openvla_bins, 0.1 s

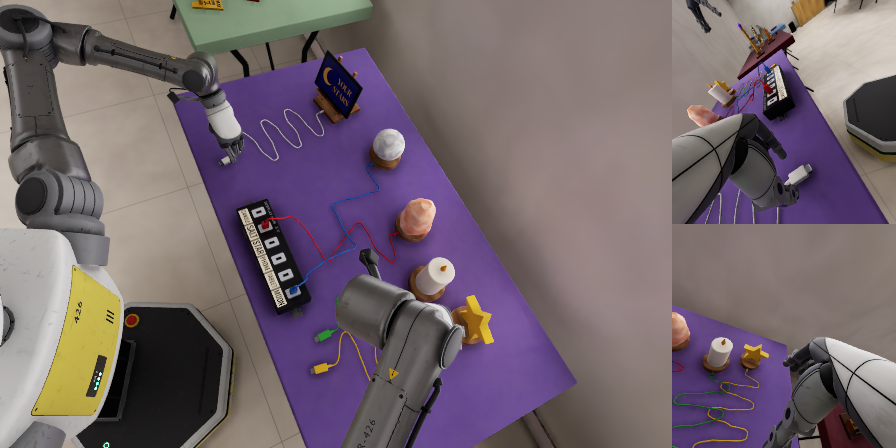R 129 182 705, -12 42 90, 99 5 11, 104, tips 9 -10 133, 25 112 135, 7 113 135, -11 113 131. L -305 -201 1148, -12 41 90, -59 -76 26, 25, tips 14 -22 134, 16 -80 135, 7 -47 80, -11 -44 71. Camera 1030, 12 -42 -90

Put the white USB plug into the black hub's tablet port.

128 128 128 128 128 128 255 128 128 128 128 128 128 128 128 128 128 128 128 128 129 131 128 128 128 50 129 126 128 128 129 128 128 128 128 128 128 128
